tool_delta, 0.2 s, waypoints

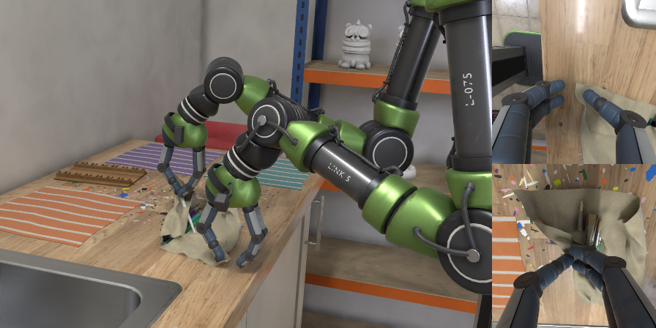R -111 357 1089, -3 100 1, 98 3 -20, 0, tips 0 -8 145, 12 2 146, -12 4 147. L -5 396 869, 2 100 -1, -95 2 30, 24, tips 0 21 145, 12 -20 146, -12 -20 146. Base. Camera 1330, 1 27 96, 100 -5 0

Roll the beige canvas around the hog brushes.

R500500500t500513494i500490495m500488494 L500500483500500500501t500501500i500499500m500500500
